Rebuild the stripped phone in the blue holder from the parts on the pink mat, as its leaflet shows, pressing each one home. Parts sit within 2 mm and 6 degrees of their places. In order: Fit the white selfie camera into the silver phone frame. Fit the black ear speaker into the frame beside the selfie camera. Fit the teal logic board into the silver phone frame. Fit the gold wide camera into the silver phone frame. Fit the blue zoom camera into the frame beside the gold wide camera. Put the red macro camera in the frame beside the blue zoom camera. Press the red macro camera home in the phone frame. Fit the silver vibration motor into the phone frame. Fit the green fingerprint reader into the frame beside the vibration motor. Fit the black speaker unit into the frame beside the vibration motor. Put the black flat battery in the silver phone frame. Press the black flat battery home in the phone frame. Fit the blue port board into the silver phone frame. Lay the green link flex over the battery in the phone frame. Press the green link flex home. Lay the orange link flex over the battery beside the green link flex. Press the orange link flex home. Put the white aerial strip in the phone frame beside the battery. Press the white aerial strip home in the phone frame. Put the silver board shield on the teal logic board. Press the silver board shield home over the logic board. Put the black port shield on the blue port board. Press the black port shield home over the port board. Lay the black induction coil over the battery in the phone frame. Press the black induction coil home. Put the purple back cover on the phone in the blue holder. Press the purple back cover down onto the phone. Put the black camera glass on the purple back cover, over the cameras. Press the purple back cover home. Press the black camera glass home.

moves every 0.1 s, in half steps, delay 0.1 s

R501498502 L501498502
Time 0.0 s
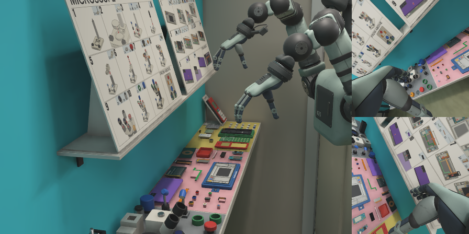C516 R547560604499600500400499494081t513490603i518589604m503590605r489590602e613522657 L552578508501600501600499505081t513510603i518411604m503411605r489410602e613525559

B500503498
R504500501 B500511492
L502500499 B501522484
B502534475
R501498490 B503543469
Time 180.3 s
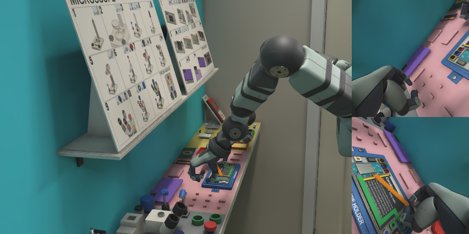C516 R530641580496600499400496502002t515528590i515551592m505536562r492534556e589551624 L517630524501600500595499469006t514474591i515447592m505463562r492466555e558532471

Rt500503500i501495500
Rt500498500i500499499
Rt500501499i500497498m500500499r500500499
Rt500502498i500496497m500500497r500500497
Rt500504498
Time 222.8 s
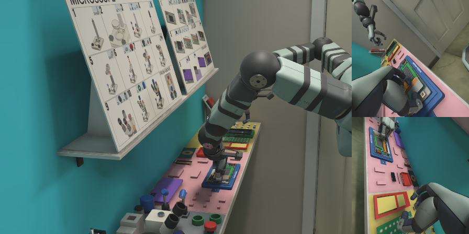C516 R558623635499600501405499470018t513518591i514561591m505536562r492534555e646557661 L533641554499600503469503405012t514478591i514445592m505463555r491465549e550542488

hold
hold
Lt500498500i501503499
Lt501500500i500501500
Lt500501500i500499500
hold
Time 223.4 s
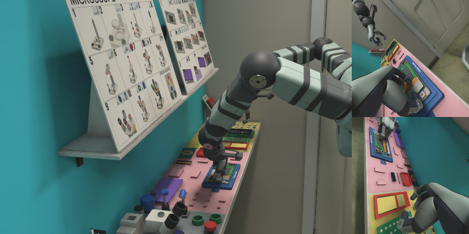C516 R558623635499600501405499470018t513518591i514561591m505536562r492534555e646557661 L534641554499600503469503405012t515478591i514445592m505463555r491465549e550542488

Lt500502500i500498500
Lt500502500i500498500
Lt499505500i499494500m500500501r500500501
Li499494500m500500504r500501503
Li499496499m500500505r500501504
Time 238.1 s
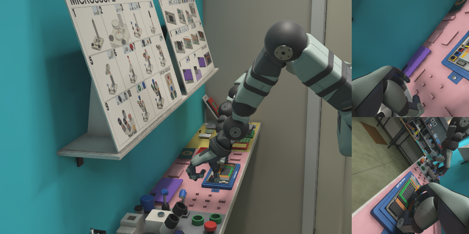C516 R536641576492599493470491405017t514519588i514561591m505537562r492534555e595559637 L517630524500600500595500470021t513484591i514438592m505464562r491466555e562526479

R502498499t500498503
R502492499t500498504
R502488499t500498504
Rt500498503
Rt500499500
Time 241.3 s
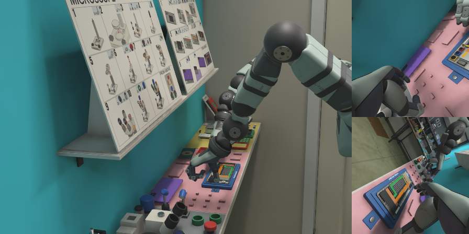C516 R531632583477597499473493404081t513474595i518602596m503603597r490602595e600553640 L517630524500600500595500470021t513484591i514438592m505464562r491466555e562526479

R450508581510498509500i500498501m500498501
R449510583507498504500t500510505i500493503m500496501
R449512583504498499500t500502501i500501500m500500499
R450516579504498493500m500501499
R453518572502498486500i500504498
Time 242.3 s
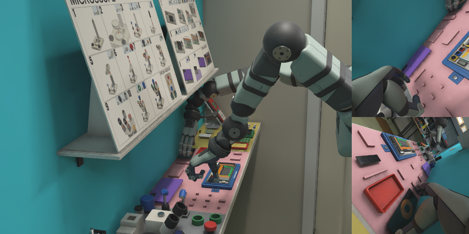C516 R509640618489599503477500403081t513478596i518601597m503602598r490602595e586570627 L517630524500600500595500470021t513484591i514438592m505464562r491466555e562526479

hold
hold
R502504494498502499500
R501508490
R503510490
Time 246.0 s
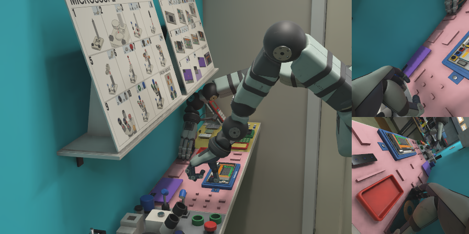C516 R508641614487599503475500403081t513482599i518596600m503597602r489594601e586571626 L517630524500600500595500470021t513484591i514438592m505464562r491466555e562526479

R494482427503500518500
R502482411505500518500t500502501i500498501m500501500r500500499
R517478405505502518500r500501499
R534478404504504514500t500503502i500498501r500502499
R547482414502504509500t500501501
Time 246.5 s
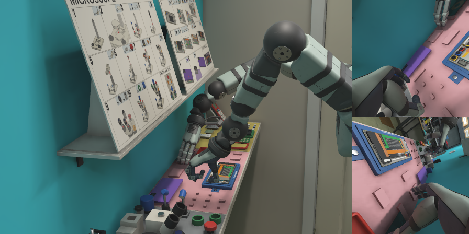C516 R508637593472596508474500403081t513484600i517594601m503595602r489593600e588560627 L517630524500600500595500470021t513484591i514438592m505464562r491466555e562526479

R558484419e512476508
R569488426498502499500
R577492435496504493500t500501500i500499500
R579498443496504486500i501500500
R566502458494502484500i500499500
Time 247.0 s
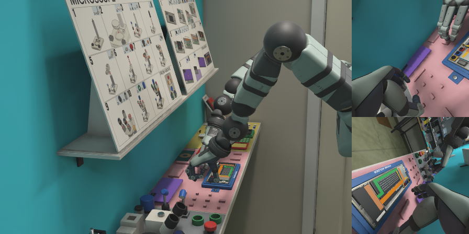C516 R525634573474596507471499404081t513485601i517593602m503594603r489594600e592552630 L517630524500600500595500470021t513484591i514438592m505464562r491466555e562526479

R535502479
hold
hold
R501494502502500509500i500501500
R501488504505500518500t500498500i500503499m500502499r500502498
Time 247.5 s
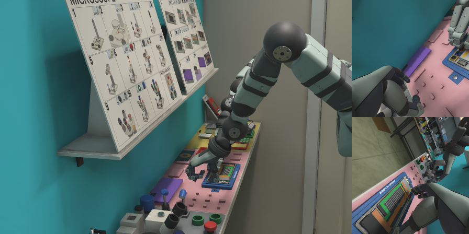C516 R531635569479597506470499405081t513486601i517592602m503594603r489594600e592551630 L517630524500600500595500470021t513484591i514438592m505464562r491466555e562526479

R491484516509500527500t500494498i500507497m500505497r500506496
R479484531510500532500t500493496i500508495m500507495r500507495
R459490555508498529500t502494496r500506496
R444498573506498523500t500497497m500503498
R435506583501498511500
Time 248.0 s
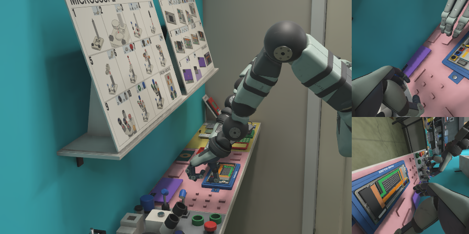C516 R522631580454588512471498404081t514478597i518601597m503601598r489602595e596550634 L517630524500600500595500470021t513484591i514438592m505464562r491466555e562526479

R433510583498498499500
R433514581495498488500
R437520576491498479500
R448522560490498470500
R464518540488500468500
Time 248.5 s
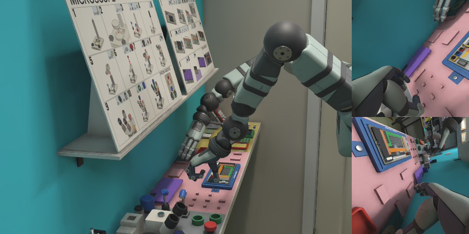C516 R507635598463593507473497404081t513478596i518601597m503602598r489602595e592558633 L517630524500600500595500470021t513484591i514438592m505464562r491466555e562526479

R481512522489500472500
R493508510493500479500
R499502502497500489500
hold
hold
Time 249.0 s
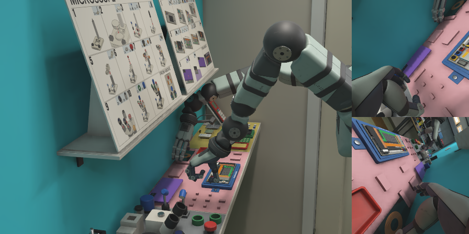C516 R503638602482598501473496404081t513478596i518601597m503602598r489602595e584568624 L517630524500600500595500470021t513484591i514438592m505464562r491466555e562526479

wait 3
R502498501
hold
hold
R501504498
R499510498502502501500
R501512498
R502508499
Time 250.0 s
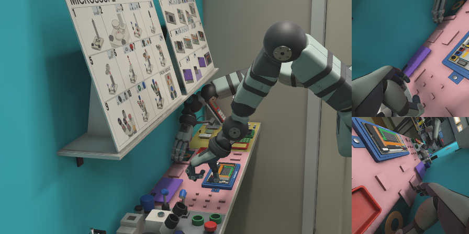C516 R502640602482598502472497404081t513478596i518601597m503602598r489602595e584570623 L517630524500600500595500470021t513484591i514438592m505464562r491466555e562526479

R504506499
R504504499
hold
hold
R505500504
R507500510t500499500
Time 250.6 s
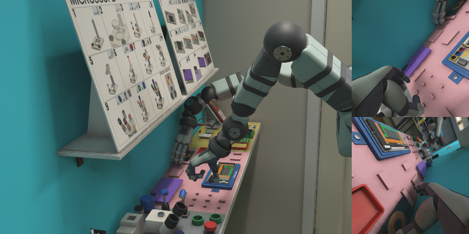C516 R502641602482598502472497404081t513478596i518601597m503602598r489602595e583570623 L517630524500600500595500470021t513484591i514438592m505464562r491466555e562526479

R510500515
R512500516
R512500518
R511500520t501500500
R512500518
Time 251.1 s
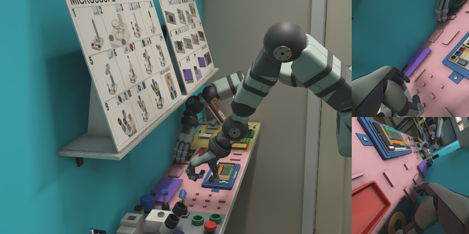C516 R504642606482598502472497404081t512477596i518601597m503602598r489602595e585570626 L517630524500600500595500470021t513484591i514438592m505464562r491466555e562526479

R510500515
R509500513
R507498510t501501500
hold
hold
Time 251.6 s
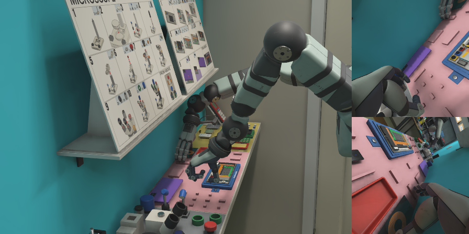C516 R506641610482598502472497404081t512477596i518601597m503602598r489602595e586569627 L517630524500600500595500470021t513484591i514438592m505464562r491466555e562526479

R502494499t501500500
R504488501
R508486509499500498500
R512490516500502494500
R518494526501502490500t499500500
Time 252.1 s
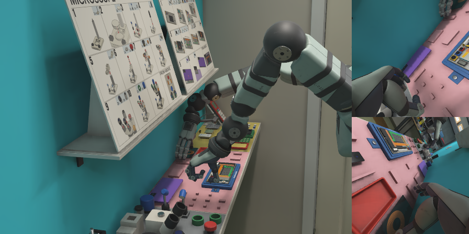C516 R507640611483599502472497404081t513478596i518601597m503602598r489602595e587568628 L517630524500600500595500470021t513484591i514438592m505464562r491466555e562526479

R520498533499502487500
R519500528499502489500
R513502518500502492500
R508500509
hold
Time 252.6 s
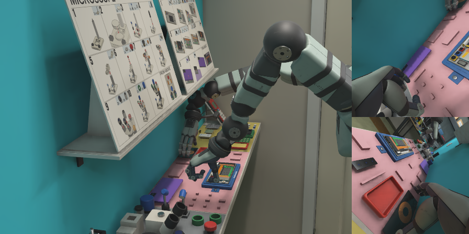C516 R510640618492600502469499405081t513478596i518601597m503602598r489602595e587569628 L517630524500600500595500470021t513484591i514438592m505464562r491466555e562526479

R504498499
hold
hold
R504502499
R504506501500502500500
R504510501
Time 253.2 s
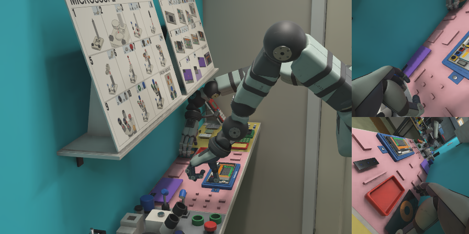C516 R511640618492600502469500405081t513478596i518601597m503602598r489602595e587569628 L517630524500600500595500470021t513484591i514438592m505464562r491466555e562526479

R504508499
R504506499
hold
R502500499
hold
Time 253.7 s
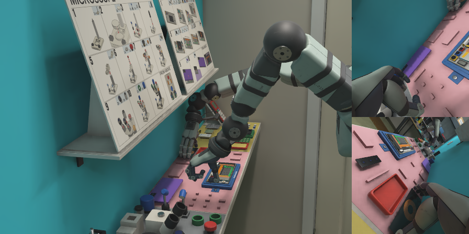C516 R511642618492600502469500405081t513478596i518601597m503602598r489602595e587571628 L517630524500600500595500470021t513484591i514438592m505464562r491466555e562526479

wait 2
Rt500503502i500497502m500497502r500497502
Rt500505503i500495503m500495503r500496503
Ri500495503m500495503r500496503
Rt500503502i500496503m500496503r500496503
Ri500496503m500496503r500495503
Rt500498499i500500499m500501499r500495503
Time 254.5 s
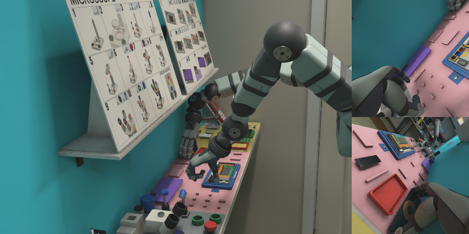C516 R511642618492600502469500405081t512482599i518597600m503597601r489598598e587571628 L517630524500600500595500470021t513484591i514438592m505464562r491466555e562526479

R504500499i500501499
hold
Rt500502501i500498501m500498501
hold
Ri500498501
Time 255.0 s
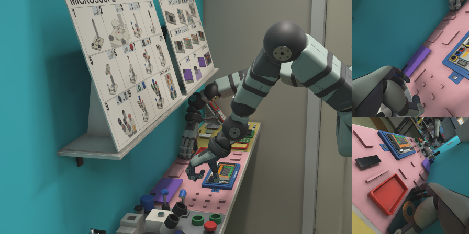C516 R511643618492600502469500405081t513480598i518597600m503597600r489594600e587571628 L517630524500600500595500470021t513484591i514438592m505464562r491466555e562526479

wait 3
R502498499
R502496499
hold
hold
R504496499
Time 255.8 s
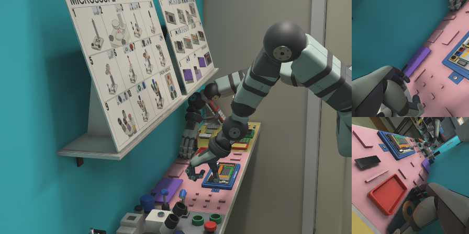C516 R511642618492600502469500405081t513481599i517596600m503595602r489594600e587570628 L517630524500600500595500470021t513484591i514438592m505464562r491466555e562526479

R504494499
R502492499
R502490499
R502490499
hold
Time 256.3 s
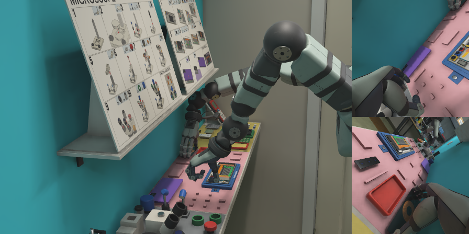C516 R511641618492600502469500405081t513481599i517596600m503595602r489594601e587569629 L517630524500600500595500470021t513484591i514438592m505464562r491466555e562526479

hold
hold
R497496480502500507500r500500499
R491492460506500516500
R490486435507498525500t500501501m500500501r500501499e512468510
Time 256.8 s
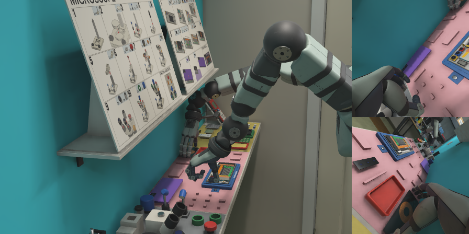C516 R510640617491600503469500405081t513482599i517595601m503595602r489593601e587568629 L517630524500600500595500470021t513484591i514438592m505464562r491466555e562526479

R495482415508498529500t500502501i500501500m500501500r500501500e513468512
R506480406511498528500i500499500m500501500e512466508
R517482403509498526500t500502501m500498501
R532484403507498521500i500499501m500499501
R545484409504498514500m500499500
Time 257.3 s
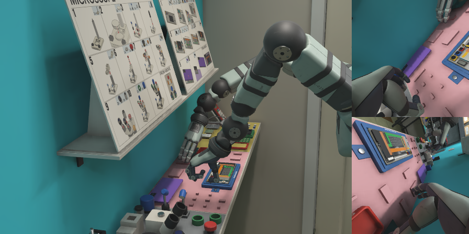C516 R509637596468594510470500405081t513484600i517594601m503596602r489594600e591558631 L517630524500600500595500470021t513484591i514438592m505464562r491466555e562526479

R557488418t500501501i500499501
R566492423501496498500t500501500m500499500
R561496438498496491500t500501501
R534498468498498493500t500501500
hold
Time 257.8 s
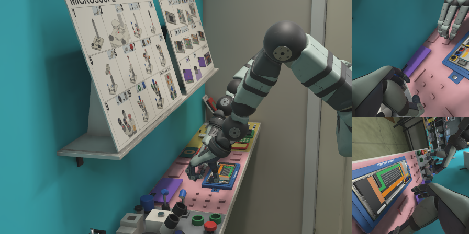C516 R524634574465593511473501404081t512485601i517593602m503594603r489594600e592550630 L517630524500600500595500470021t513484591i514438592m505464562r491466555e562526479

hold
R503492505502500507500t500497499i500502499m500502499r500502499
R501486513504500514500t500494497i500506497m500506497r500506496
R494484536504500516500t500493496i500507496m500507496r500507495
R486488565502500513500t499495496i500505496
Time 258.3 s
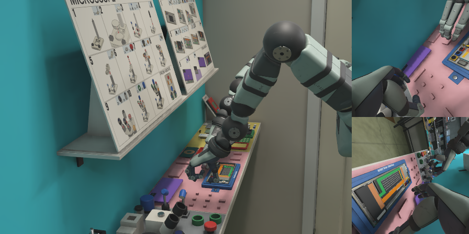C516 R523632576460591512472501404081t513482599i517597600m503597601r489598598e595549632 L517630524500600500595500470021t513484591i514438592m505464562r491466555e562526479

R478496585500502506500t499497498
R474504592497502497500t500499499m500501499
R471510594495502488500
R471514594494500484500
R472518592491500479500
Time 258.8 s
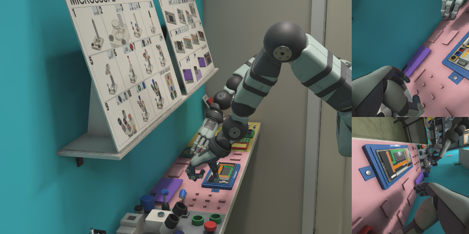C516 R517633596459591512471500404081t512478597i518600597m503601598r489601595e598552637 L517630524500600500595500470021t513484591i514438592m505464562r491466555e562526479

R473522588491502474500
R477524574490502470500
R482524555490502470500
R489518532493502475500
R496510513495500482500
